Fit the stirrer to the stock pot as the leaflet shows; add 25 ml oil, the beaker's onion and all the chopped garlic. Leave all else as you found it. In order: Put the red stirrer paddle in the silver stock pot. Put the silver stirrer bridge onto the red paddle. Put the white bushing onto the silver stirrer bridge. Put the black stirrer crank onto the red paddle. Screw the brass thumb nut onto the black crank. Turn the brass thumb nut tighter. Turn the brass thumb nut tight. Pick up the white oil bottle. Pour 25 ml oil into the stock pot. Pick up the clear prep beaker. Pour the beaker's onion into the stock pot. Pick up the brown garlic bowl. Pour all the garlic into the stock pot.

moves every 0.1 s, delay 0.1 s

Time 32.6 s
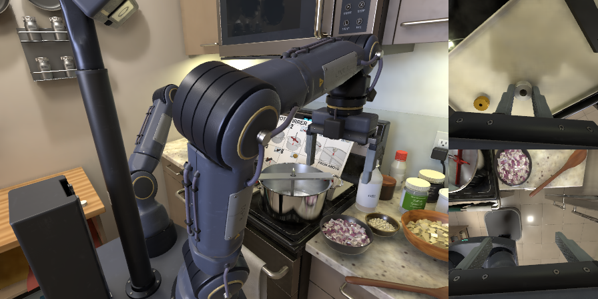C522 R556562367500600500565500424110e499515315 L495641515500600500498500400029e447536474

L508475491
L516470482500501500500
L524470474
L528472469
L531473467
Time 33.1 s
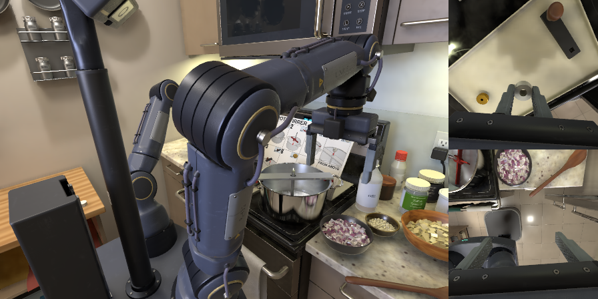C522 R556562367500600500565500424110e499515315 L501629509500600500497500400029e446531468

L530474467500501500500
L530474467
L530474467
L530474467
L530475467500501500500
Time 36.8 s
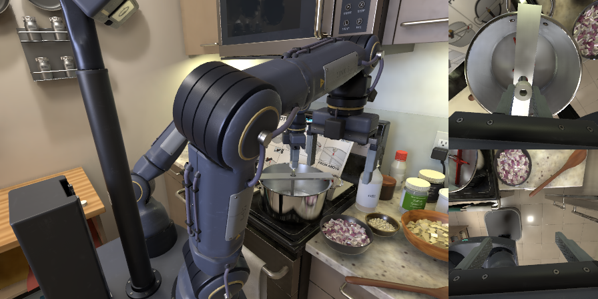C522 R557562367500600500565500424110e499515315 L559600453500600501493501400029e481538443

L499506500
L499504500
hold
hold
hold
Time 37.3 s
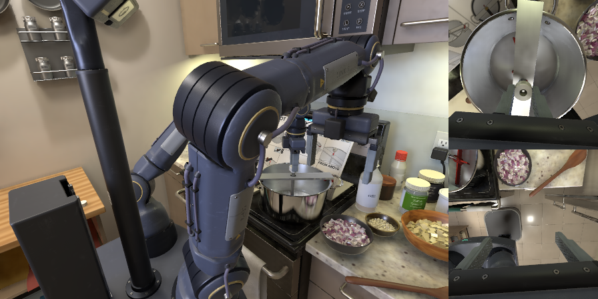C522 R557562367500600500565500424110e499515315 L559603453500600501493501400029e481539443

hold
L499500500
L499502500
L498503500
L498502500
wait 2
L499503500
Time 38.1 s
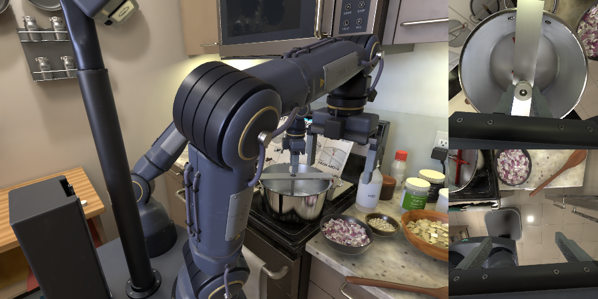C522 R557562367500600500565500424110e499515315 L559604453500600501493501400029e481539443

L499506501
L498506501
L498504500
L498504500
L499505500
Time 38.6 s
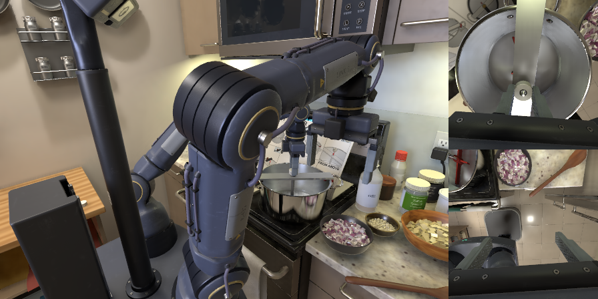C522 R557562367500600500565500424110e499515315 L559607453500600501493501400029e482539444

L499505500
L498505500
hold
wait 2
L499501500500500500513
hold
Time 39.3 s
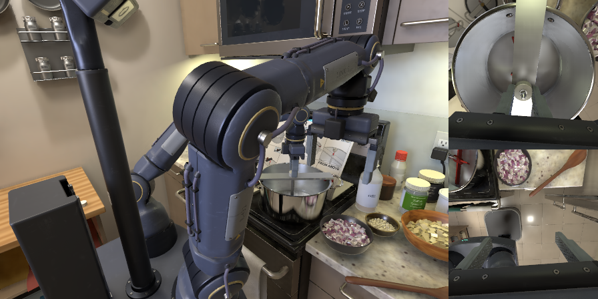C522 R557562367500600500565500424110e499515315 L559609453500600500493500400029e482539444

hold
hold
hold
hold
L498493500
L498483500
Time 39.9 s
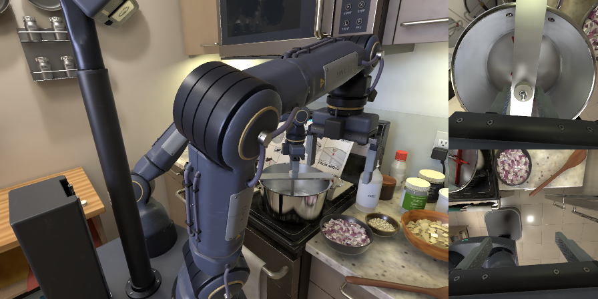C522 R557562367500600500565500424110e499515315 L559610453500600501493501400042e482540444

L495473503500498500500
L489469509500494500500
L480476516500489500500
L471492523500485500500
L468505526500483500500
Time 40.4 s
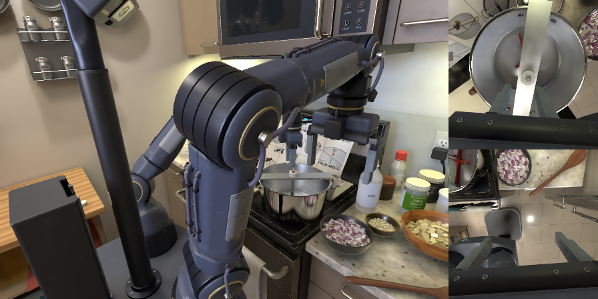C522 R557562366500600500565500424110e499515315 L555598457500600501501501400042e477535444

L466510528499481500500
L466511527499481500500
L467510526500482500500
L467510527500482500500
L467511527500482501500
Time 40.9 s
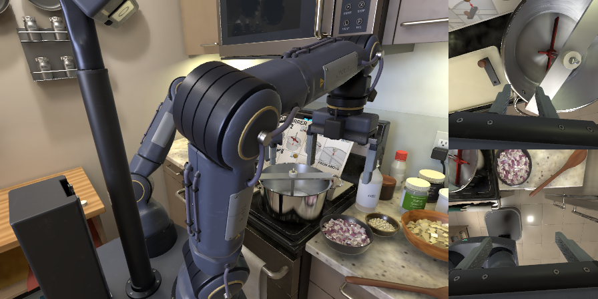C522 R557562367500600500565500424110e499515315 L538603470500600500534500406042e463527449

L468516525500483501500
L471526523500484500500
L476536519500487500500
L479544516500489500500
L484541511500491500500
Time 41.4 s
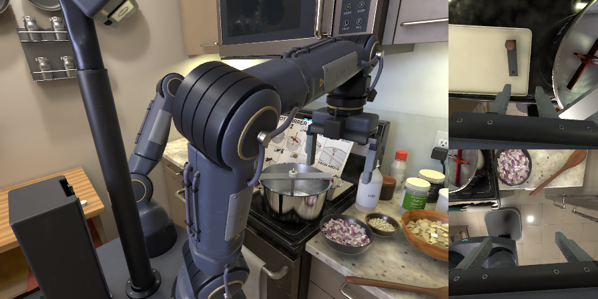C522 R556562367500600500565500424110e499515315 L522615482500600500560500420042e456525453

L487534509500493500500
L491523506500496500500
hold
hold
hold
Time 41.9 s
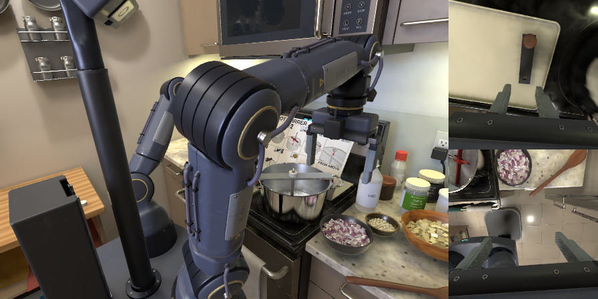C522 R556562367500600500565500424110e499515315 L516631486499600499569500427042e458529457

hold
hold
L500499500
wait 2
L499500499
hold
L499501499
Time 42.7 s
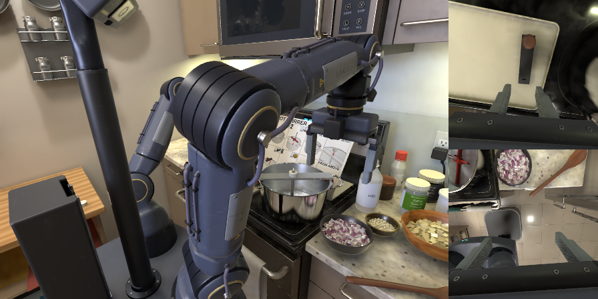C522 R556562367500600500565500424110e499515315 L516630486499600499568500427042e458529457

L500511500
L501521500501500499500
L501526500
L501523500
L500518500
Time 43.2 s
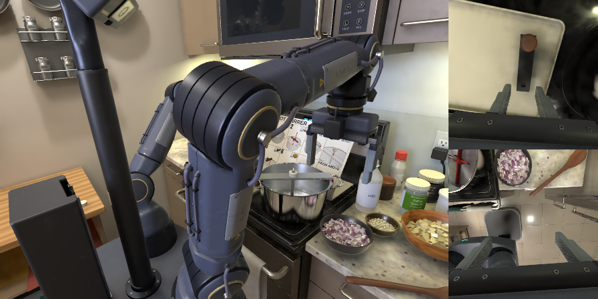C522 R557562367500600500565500424110e499515315 L517639486500600500568500427042e461531458

L500512500
L499506499
hold
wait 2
L499499500500500500460
L499499500500500500460
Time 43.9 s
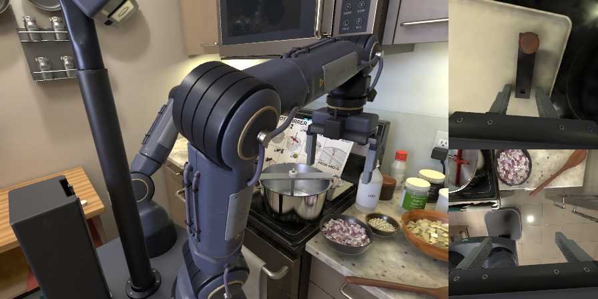C522 R556562367500600500565500424110e499515315 L517644486500600500568500427042e464534460

L499499500500500500460
hold
L499499500500500500471
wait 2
L499498499
L499494499
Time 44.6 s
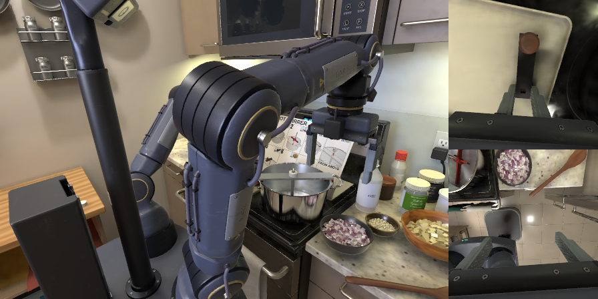C522 R556562367500600500565500424110e499515315 L517644486500600500568500427025e464534460

L499489500
L501479499500499500500
L502466497500497500500
L506457493500494500500
L511455489500491500500
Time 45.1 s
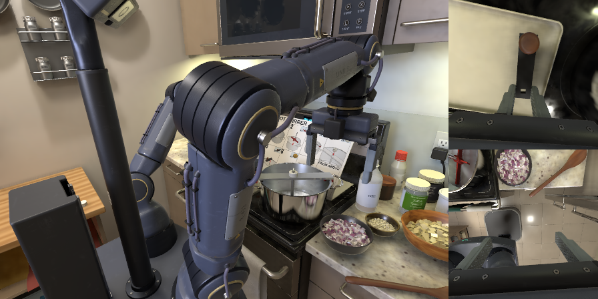C522 R557562367500600500565500424110e499515315 L518635486500600500570500428025e461530457

L514455487500489500500
L515454486500488500500
L517458484500485500500
L523464479500480500500
L528472474500477500500
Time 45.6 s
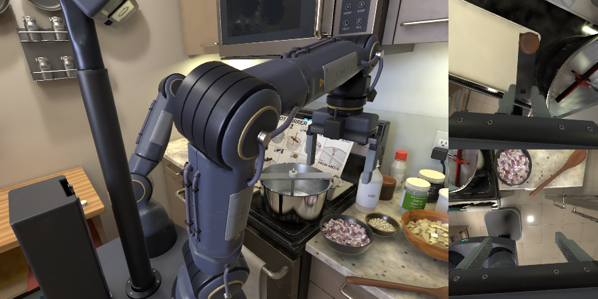C522 R556562367500600500565500424110e499515315 L526611479500600500583500445025e459525450

L532478471500475500500
L533479470500473499500
L534480469500472499500
L532480471500472500500
L533480470500472500500
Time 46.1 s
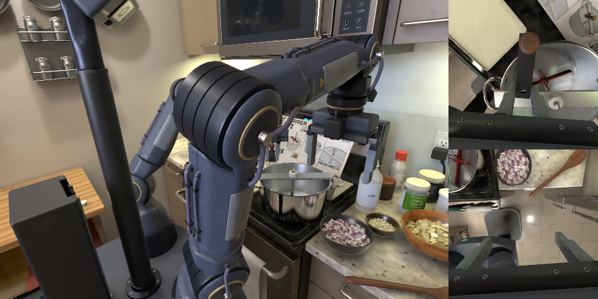C522 R557562367500600500565500424110e499515315 L543599465500600500599500489025e470528440

L530482473500475499500
L525485477500479499500
L515492486500486500500
L506500493
L500505499
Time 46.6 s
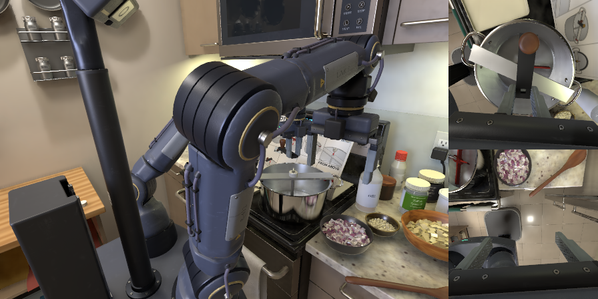C522 R557563367500600500565500424110e499515315 L559591453500600501595500530025e483536432

L498505500500500499500
hold
L499500500
L499499501
hold
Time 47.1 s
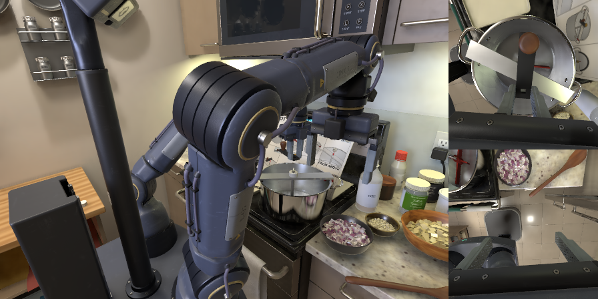C522 R557562367500600500565500424110e499515315 L559593453500600501595500531025e483536432

hold
hold
hold
L497499501
hold
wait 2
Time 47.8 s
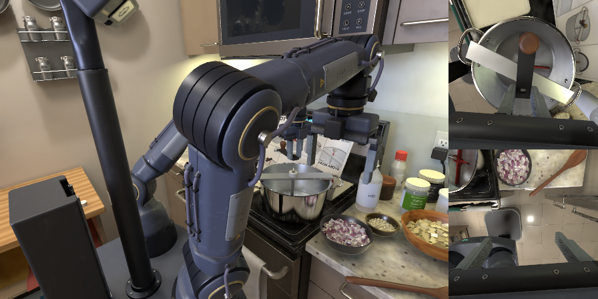C522 R557562367500600500565500424110e499515315 L559593453500600500595500531025e483536432

L499506500
L499514500
L499519500
L499520500
L498516500
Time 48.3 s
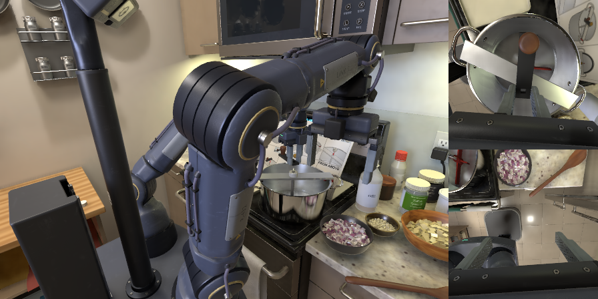C522 R557562367500600500565500424110e499515315 L559599453500600500595500531025e483537432

L498512500
L498507501
L499504501
L499501500
hold
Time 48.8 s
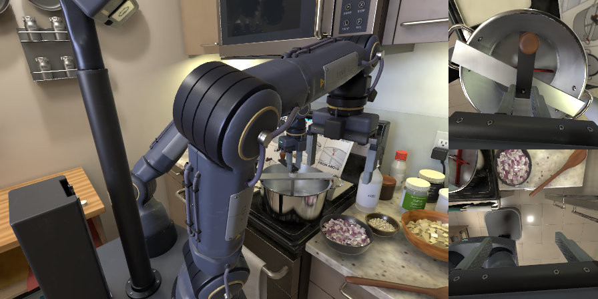C522 R557562367500600500565500424110e499515315 L559604453500600500595500531025e484537432

L498499500
hold
L498500500
L499502500
L499503500
L498504500
